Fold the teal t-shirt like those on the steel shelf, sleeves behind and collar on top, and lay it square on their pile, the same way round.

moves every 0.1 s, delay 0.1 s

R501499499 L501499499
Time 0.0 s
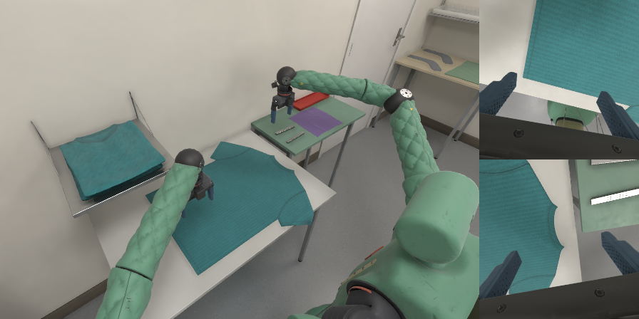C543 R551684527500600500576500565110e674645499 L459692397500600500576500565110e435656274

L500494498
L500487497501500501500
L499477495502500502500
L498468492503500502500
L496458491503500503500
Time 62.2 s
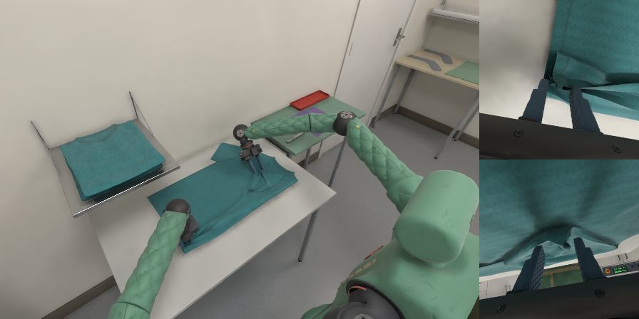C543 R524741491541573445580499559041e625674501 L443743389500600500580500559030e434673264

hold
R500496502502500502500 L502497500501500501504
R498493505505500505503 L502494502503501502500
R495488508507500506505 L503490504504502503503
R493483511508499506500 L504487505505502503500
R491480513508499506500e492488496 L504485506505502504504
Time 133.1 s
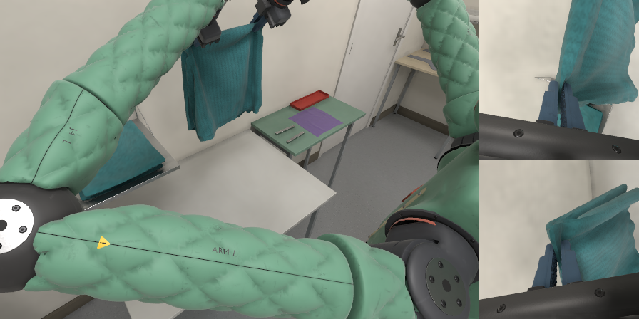C543 R509561468457571556543571444008e650537484 L468561437474569568544571445006e440561287

B501504500
B503510500
B505518499
B508526500
B510532500
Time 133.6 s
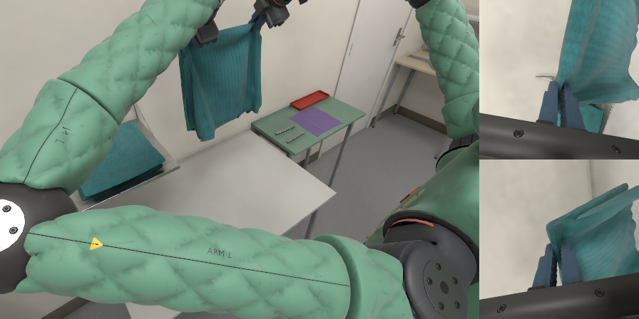C543 R507561467457570556543571444008e646538482 L466561436474569567543571444006e436561285

B511539500
B513545499
B515549499
B515552500
B516556500
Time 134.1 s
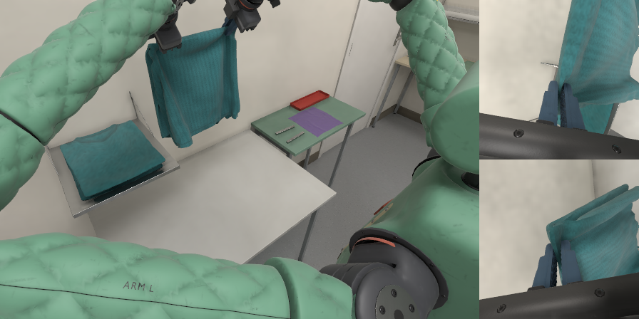C543 R485561458457571556543571444008e626537473 L444561426474569568544571444006e415561277

B516554499
B517555499
B516552500
B514550500
B513546500
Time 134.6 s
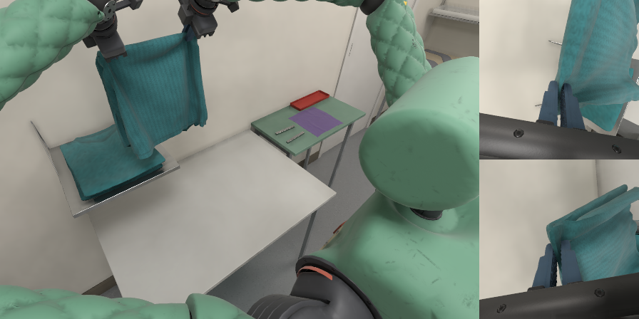C543 R457561446457571557543571444008e598537461 L416561414474569568544571444006e388561265

B512540499
B510534500
B508527500
B506519500
B503512500
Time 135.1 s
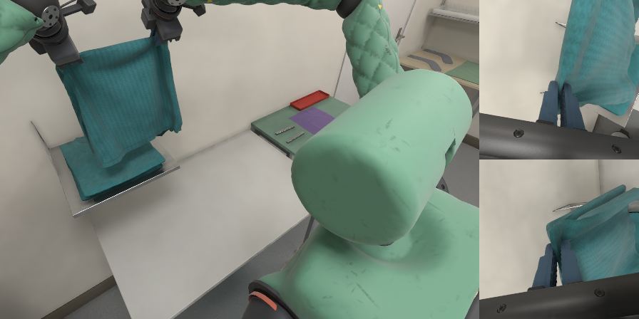C543 R439561437457571557543571444008e581538453 L397561406475569568543571444006e369561257

hold
hold
hold
hold
hold
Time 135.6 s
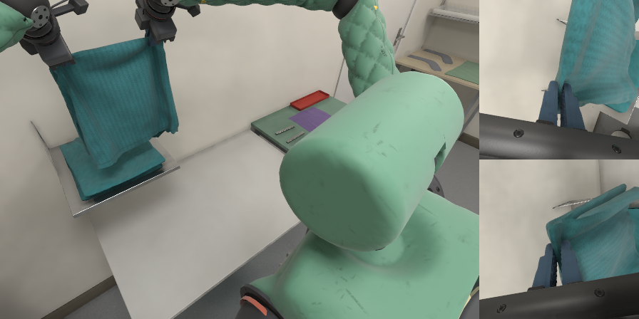C543 R437561436457570556543571444008e577538451 L396561405474569568543571444006e366561256

R499499499
L501499499
hold
hold
hold
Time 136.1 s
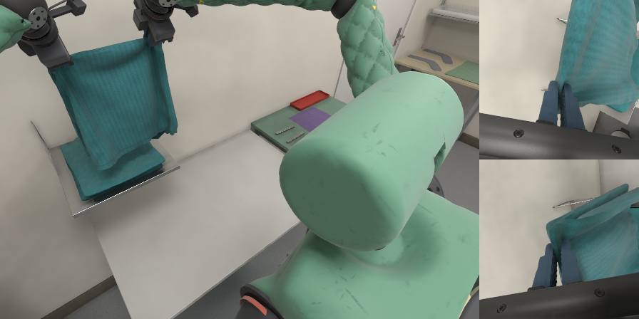C543 R436561436457571557543571444008e577538451 L394562404475569568543571444006e366561255

hold
hold
hold
hold
hold
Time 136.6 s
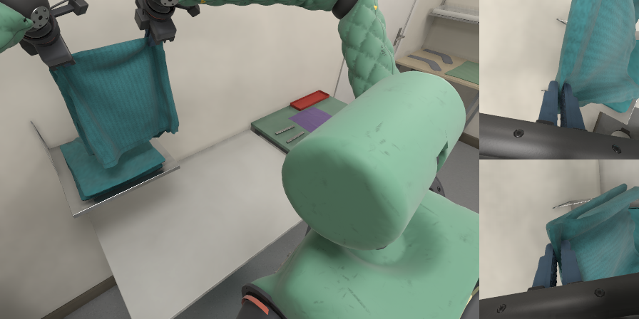C543 R436561436457571557543571444008e577537451 L395561405474569568543571444006e366561255

hold
hold
hold
hold
hold
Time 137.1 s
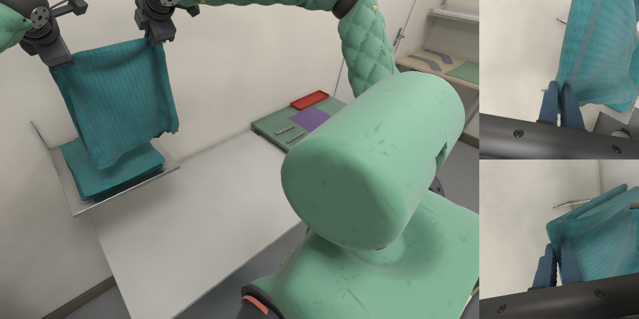C543 R436561436457571557543571444008e577538451 L395561405474569568543571444006e366561255

hold
hold
hold
hold
hold
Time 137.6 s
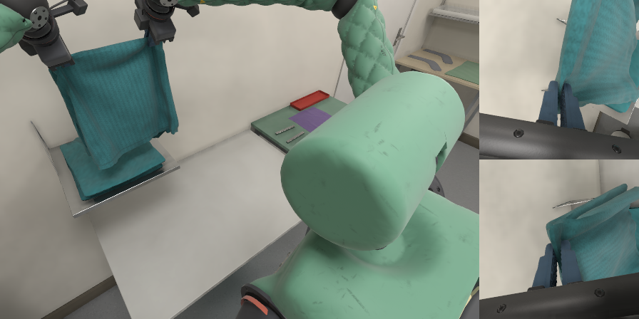C543 R436561436457571557543571444008e577538451 L395561405474569568543571444006e366561255

hold
hold
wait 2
R495499499 L495498499
R488499499 L488498499
R480499499 L480499499
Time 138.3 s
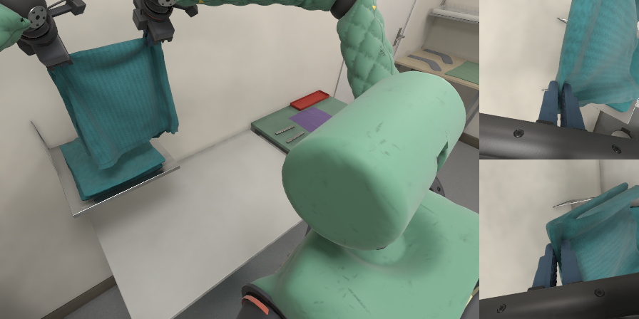C543 R435561436457571556543571444008e576537451 L393561405474569568543571444006e366562255

R475500500 L475500500
R472500501 L471500501
R471500502 L471500502
R471499505 L472499504e498505505
R472499507500499501500 L474499507
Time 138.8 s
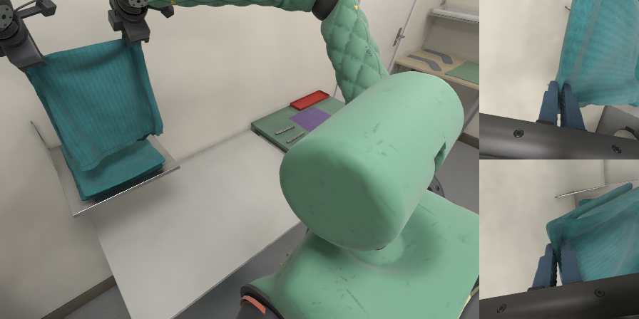C543 R419562437458571556543571444008e563537449 L378562406475569568543571444006e364566253

R477500510 L477499510
R480500514e476507497 L480500513500499501500
R483500517 L483500516
R484499518 L484500518
R483500521 L483499521e499501524
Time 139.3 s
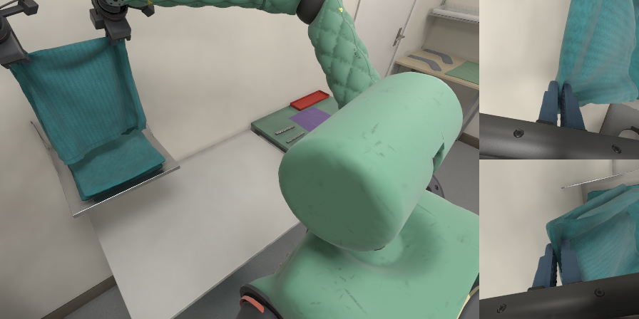C543 R407563445457571556543571444008e553539447 L365563413474569567544571444006e364567257

R482500522 L482500523e500500526
R481501523 L480500523e500501528
R481500524 L480500524e500503530
R482500523 L482499523e501502530
R483500522 L484500521
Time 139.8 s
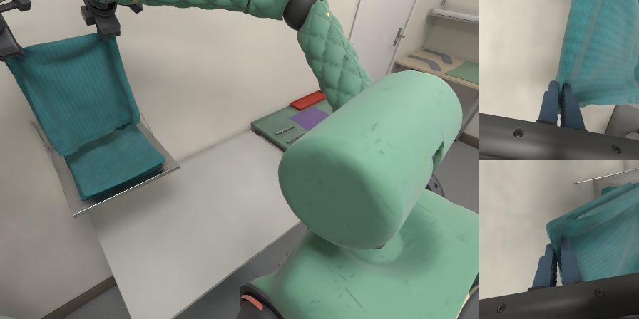C543 R395564457457571556544570444008e545542447 L354564425474569567544571444006e364567267

R485499520 L485499519
R487499517 L487499517
R491500512 L490499513
R494499510 L493498510
R498498505 L498497505
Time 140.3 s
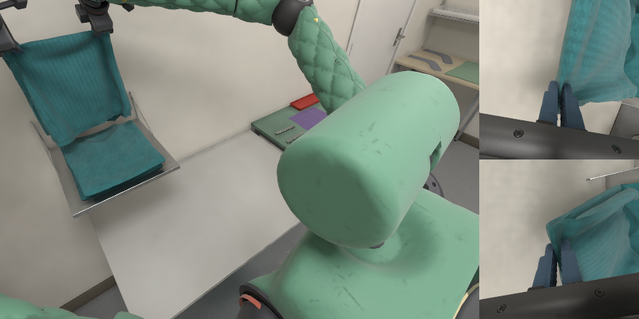C543 R387565467457571556544571444008e538546446 L346565435474569567544571444006e365567277

hold
hold
hold
L502498500
hold
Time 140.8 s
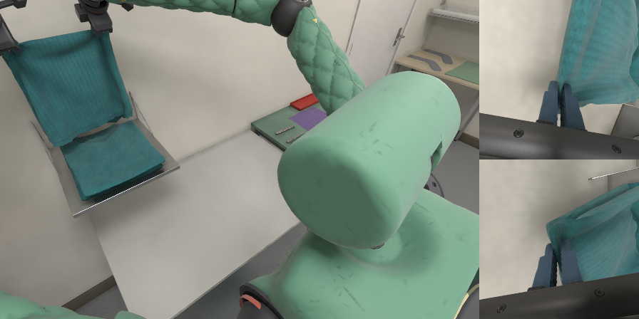C543 R387565468457571556543571444008e537546446 L346565436474569568543571445006e365567278

hold
R502498500
hold
R503497499500500500500
hold
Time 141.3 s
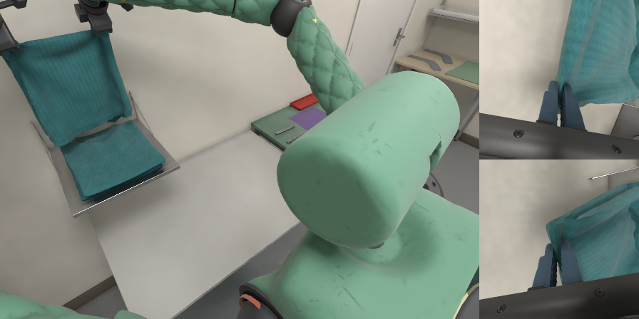C543 R387565468457571556543571444008e537546446 L345565436474569568543571445006e365567278

hold
hold
hold
hold
hold
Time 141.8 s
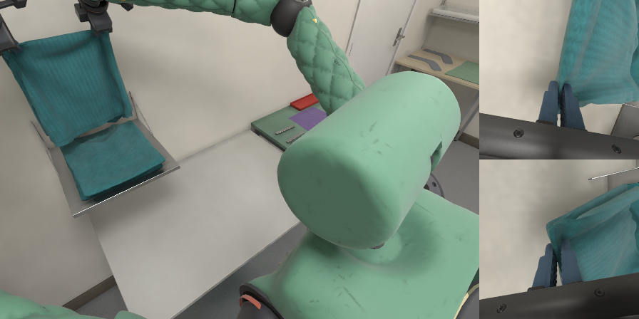C543 R387565468457571556544571444008e537546446 L345565436474569568543571445006e365567278

hold
hold
R502498500
hold
hold
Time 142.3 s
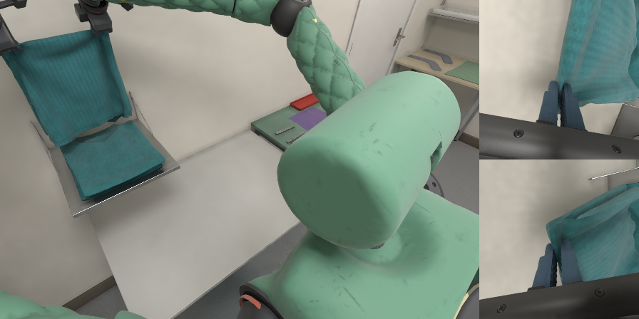C543 R387565468457571556544571444008e537546446 L345565436474569568543571445006e365567278

hold
hold
hold
hold
hold
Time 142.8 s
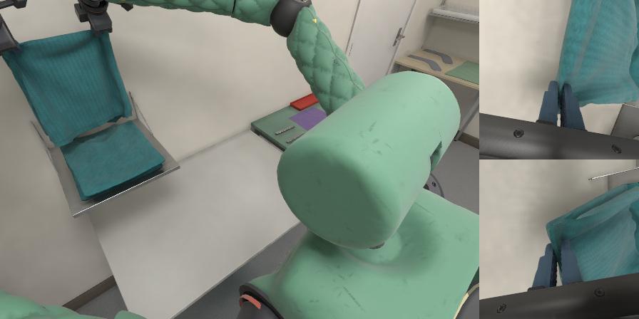C543 R387565468457571556544571444008e537546446 L345565436474569568543571445006e365567278

hold
R496498508 L496498509
R489498518 L490499518e504501530
R484500525 L485500526499501500500e506501537
R482502528 L482501528e507504540
R483508525 L483508525e505510537
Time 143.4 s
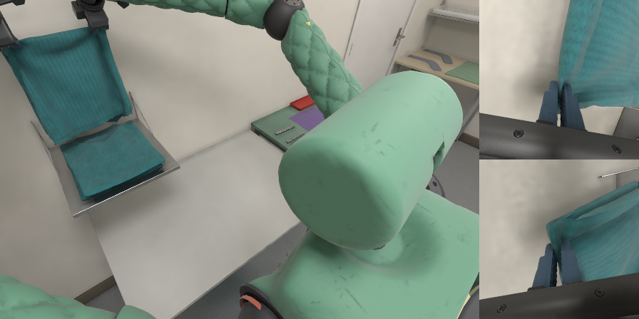C543 R381565476457571556544570444008e532548445 L340565444475570567543570443006e367567286

R486514520 L486514520e504512529
R494521510501500501500 L493520510502500501500
R502526499502500502500 L502525499502500502500
R510524490503500503500 L509525490502500502500
R515520484503500502500 L515520484503500502500
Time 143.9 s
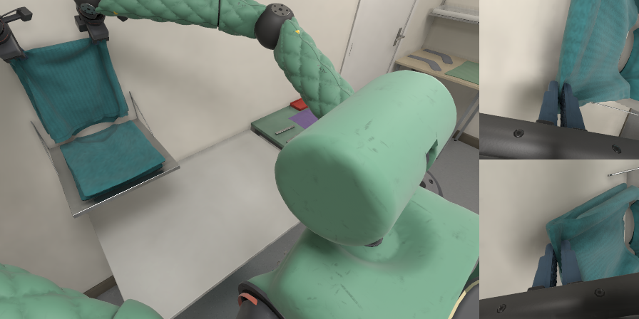C543 R376577482456570557543572445008e527554446 L335577451474568568542572445006e367571291

R518518481503500502500 L518518480503500502500
R519517478502500502500 L520517478503500502500e493512481
R519515479502500502500 L519515479502500502500
R518516480502500502500 L518515480502500502500
R517517481502500502500e504506504 L517517481502500502500
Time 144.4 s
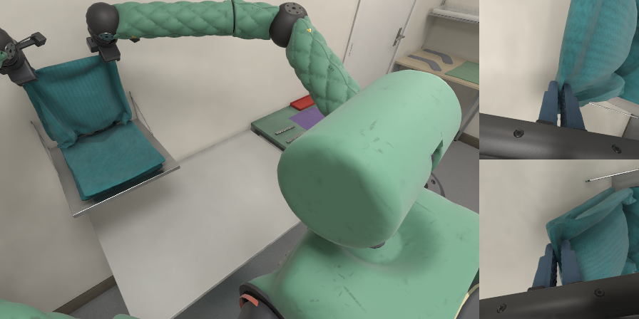C543 R385586471453565560540576449008e537555451 L344586440471563572540576449006e362576277

R517516481502500502500 L517516482502501502500
R518515480502500502500 L518516480502501502500
R518517479502500502500 L519516479502500502500e497510484
R520520478503500503500 L520520478503500503500
R521522478504501503500 L520521477504500503500
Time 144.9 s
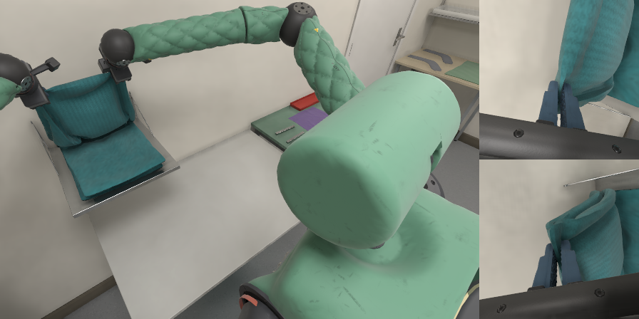C543 R393596460451560563537580453008e544555454 L352596429468559574537580453006e360582264

R521524477504501503500 L521525477504500503500
R521527475504500503500 L521526475504500504500
R521526476504500504500e499512505 L521527476504501504500
R520526477504500504500e497510503 L520525477504501503500
R519525478504500503500 L520525478504500503500
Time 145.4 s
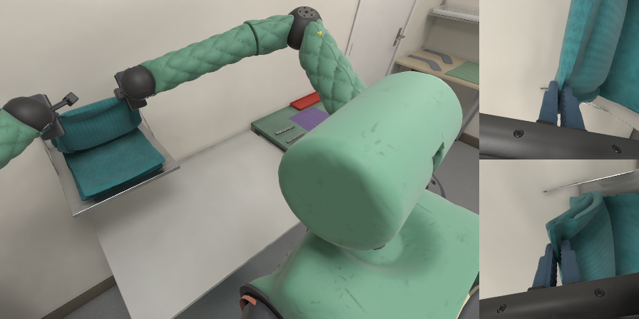C543 R403610448447551568531586459008e548559457 L362610416465551579531586459006e358591250

R519525479503500502500 L519524479503500503500e500515486
R518524479503500502500 L519524480503500503500
R519525479503500502500 L519524480503500503500
R517524480503500503500 L517523481503500502500
R515520483503500503500 L515520483503500502500
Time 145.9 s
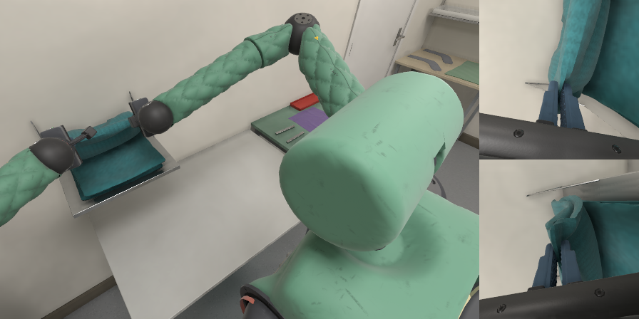C543 R412624436445545570528589465008e548563459 L371624405463544582527589464006e359600239

R512515487503501503500 L512515486503500503500
R509510491503501502500 L509510491503500503500
R506506495502500501500 L506504495
hold
hold
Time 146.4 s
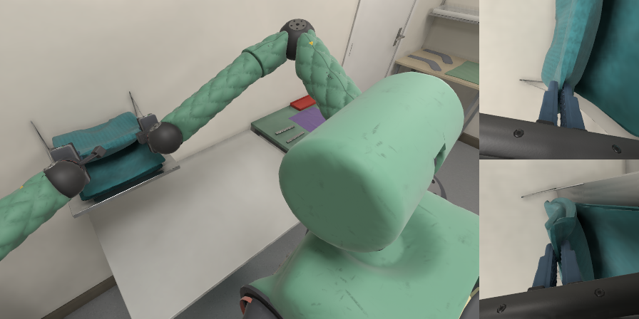C543 R416631431444539573525592469008e545568459 L375631399461539584524592468006e359606233

hold
L502498500501500500500
hold
hold
hold
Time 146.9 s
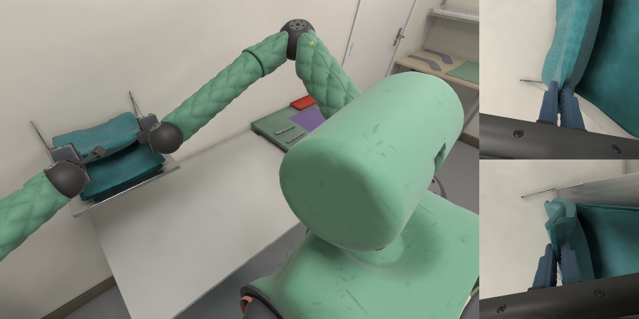C543 R416631431444540573525592469008e545568459 L375631399462539584524592469006e359606233

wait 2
R504501497501500501500 L504502497501500501500
R506505494502500502500e492505499 L506505494502500502500
R508509491503500503500e490507499 L508509491503500502500
R510511490503500502500 L509511490503500502500
R511514489502500502500 L510513489502500502500
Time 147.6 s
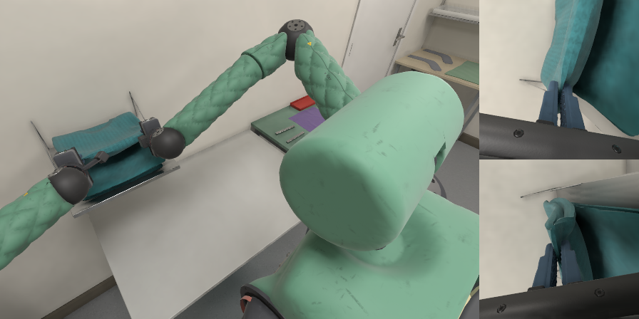C543 R417633429443536573522593471008e544568459 L377633397461536585523593471006e360608231

R510513489502500502500 L511513489502500502500
R510513490502500502500 L510513490503500502500
R509512490503500502500 L509512491503500502500
R508512491502500502500 L508511492502500502500e501507499
R507511493502500502500 L507511493501500502500
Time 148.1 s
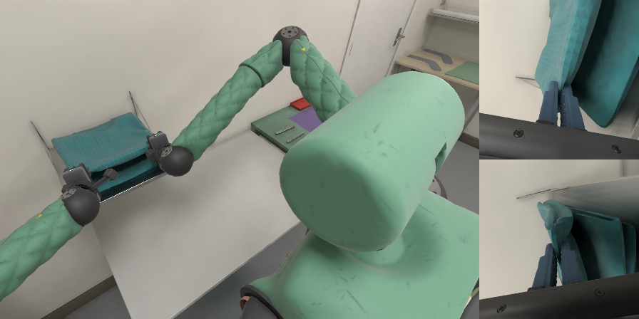C543 R422641423442532575520595475008e540573460 L381641392460530586520595476006e361614226

R508511494 L507511493501500502500
R508510494501501501500e491507499 L507510493
R507510494502500501500 L507509494502500501500
R505508494502500502500 L506508495502500501500
R504507496 L505507496502500501500
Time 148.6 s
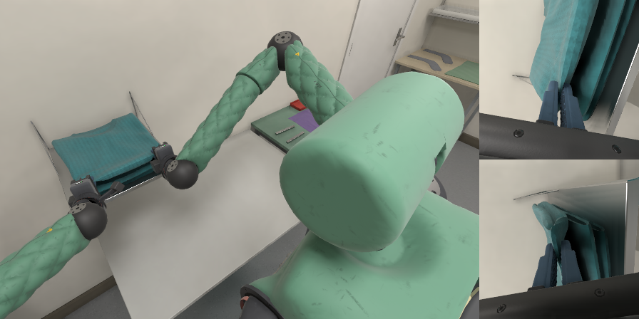C543 R425647420441528576517596478008e537576459 L384647388459527587517596478006e361617224

R503504497501500501500 L503503497501500501500
L503501499
R503499499 L503499500500500501500
hold
hold
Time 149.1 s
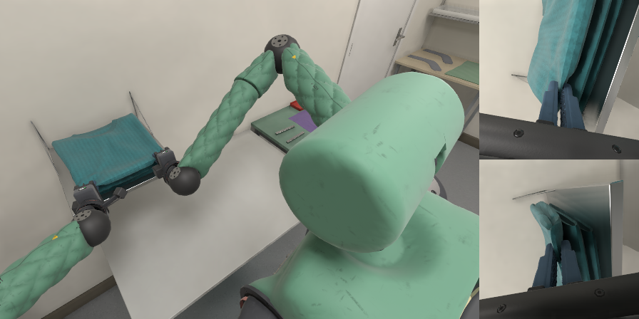C543 R425650419441526576516597480008e535578459 L384650387459525588516597480006e362619223

hold
L501498499
R501498500500500500505 L501497500500500500510
R501497501 L501496500500500500504
R501495501500500500510 L501495501500500500512
R501494501 L501495500
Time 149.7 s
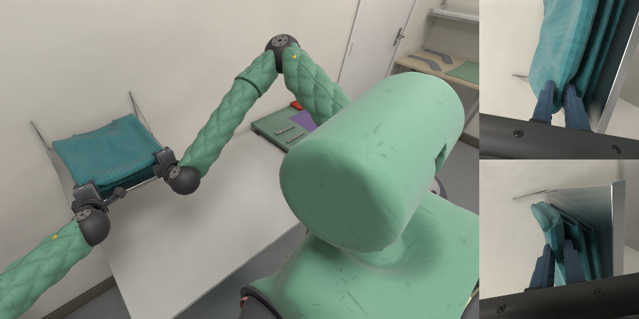C543 R425649419441526576516597479018e535578459 L384649387459525588516597480011e362619223

R501494501500500501508 L501493501500499500517
R501493501 L501492501
R501493501500500500509 L501493501500500500508
R501493501 L501493500
R501493500500500500509 L501493500500500501509
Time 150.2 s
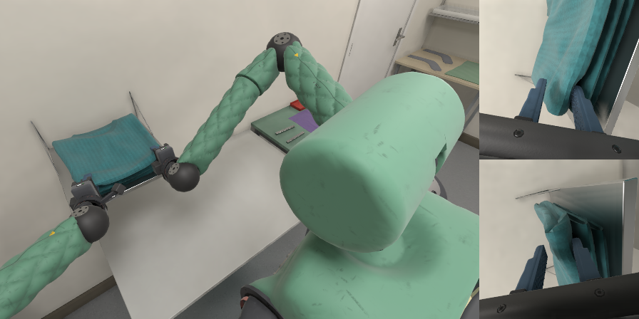C543 R425647420441526576516597479035e536577459 L384647388458525587516597480035e362618223

R501494500 L501493500
R502495499 L502495499500500500500
R503496498 L503496498
R505496495 L506496495
R508497492 L508496492
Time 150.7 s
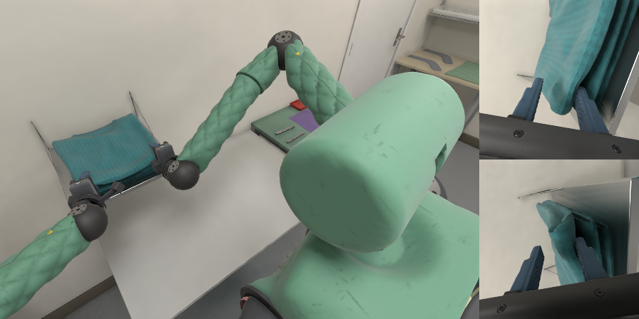C543 R425645419441526576516597479044e537576459 L384645387458525587516597480044e362617223

R510497489 L510497489
R511497487e491494494 L511497488
R512498487e488483489 L512497487
R512498486e488481488 L512498487
R512497487 L512498487
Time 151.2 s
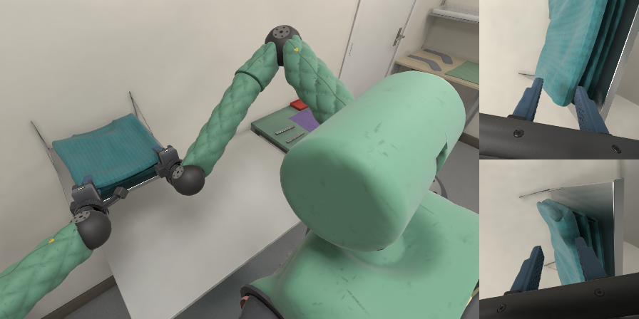C543 R430644413440526576516597480044e534571457 L389644381458525587516597480044e363617218

R511496488 L511497489
R511495490499501499506 L511494490499500499506
R510492491497501498500 L511492491497500498500e501491497
R510487490496500496512 L510487490495500497512
R511481489495500496500 L510480489495500496500
